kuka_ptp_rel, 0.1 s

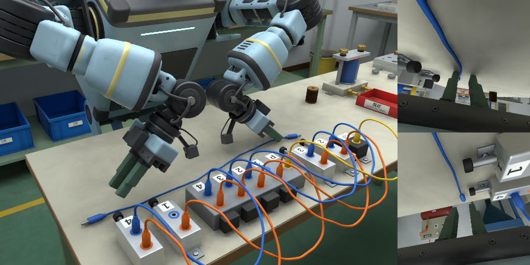R joints 139 31 -124 104 83 -105 -22, 503 -310 863, -1 -70 -71, 100 -2 0, 22. L joints 134 5 -125 104 87 -103 -10, 459 157 816, 18 74 -65, -97 25 1, 22. Torso joints 341. Base. Camera 1040 -511 1274, -72 51 -47, 58 82 1

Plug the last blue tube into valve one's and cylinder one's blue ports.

R: PTP_REL {A1 -0.29, A2 0.62, A3 -0.35, A4 -0.37, A5 -0.19, A6 0.21, A7 0.18}
L: PTP_REL {A1 0.96, A2 0.26, A3 -1.13, A4 0.28, A5 0.24, A6 1.17, A7 -0.43}
